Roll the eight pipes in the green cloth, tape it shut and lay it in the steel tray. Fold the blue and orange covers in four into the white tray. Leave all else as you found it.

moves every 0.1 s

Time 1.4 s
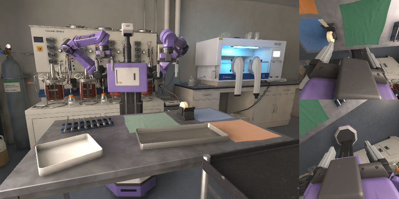C512 R421509534500600500400500501094e347465571 L525517490500600500400500501094e558467567

hold
B501500505
B503500519
L501500500 B507500539
R502500499 B510500556
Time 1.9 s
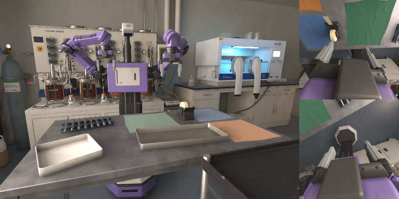C512 R427509531500600500400500494094e349465565 L533517494500600500400500494094e561467571

L504501500 B512501566
R503500499 B512501568
B511501563
B509501551
B506500535
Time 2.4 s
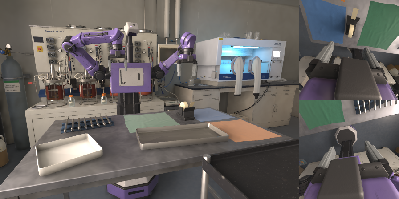C512 R447509522500600500404500473094e364465538 L559517508500600500404500473094e569467590

L498499500 B504500516
R498500500 L498500499 B510500503
R497500500 L497500499 B524500499
B539500499
B546500500
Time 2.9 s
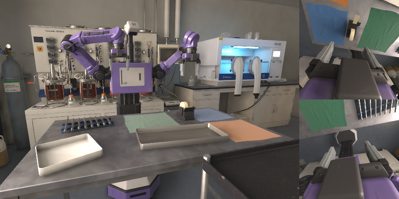C512 R451509512500600499404500472094e368465527 L562517500500600499404500472094e572467585

B542500500
B527500500
hold
hold
hold
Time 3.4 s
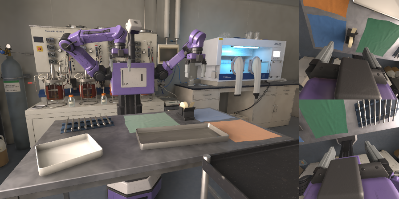C512 R454509502500600500404500472094e372465516 L565517491500600500404500472094e576467574

L499497503
hold
hold
hold
hold
